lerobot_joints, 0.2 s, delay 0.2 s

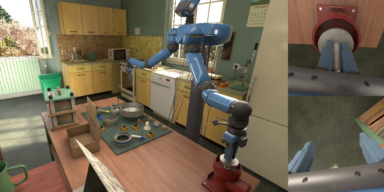R joints 51 50 50 0 -100 -51, 470 -698 959, 0 0 -100, 0 100 0, 94. L joints 86 50 49 0 -100 26, 125 836 964, 0 0 -100, -93 -37 0, 18. Torso joints 709. Base. Camera 596 1376 1453, -14 -93 -34, -99 15 2
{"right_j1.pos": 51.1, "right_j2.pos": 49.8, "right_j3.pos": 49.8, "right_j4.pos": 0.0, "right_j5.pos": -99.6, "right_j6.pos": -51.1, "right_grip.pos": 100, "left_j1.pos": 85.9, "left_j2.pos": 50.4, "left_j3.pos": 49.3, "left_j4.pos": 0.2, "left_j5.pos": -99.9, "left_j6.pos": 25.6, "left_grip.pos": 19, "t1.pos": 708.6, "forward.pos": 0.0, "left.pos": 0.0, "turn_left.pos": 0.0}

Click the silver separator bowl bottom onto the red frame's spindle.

{"right_j1.pos": 51.1, "right_j2.pos": 49.8, "right_j3.pos": 49.7, "right_j4.pos": 0.0, "right_j5.pos": -99.5, "right_j6.pos": -51.1, "right_grip.pos": 100, "left_j1.pos": 85.8, "left_j2.pos": 49.8, "left_j3.pos": 49.8, "left_j4.pos": 0.2, "left_j5.pos": -99.7, "left_j6.pos": 25.6, "left_grip.pos": 0, "t1.pos": 708.6, "forward.pos": 0.0, "left.pos": -0.1, "turn_left.pos": 0.0}
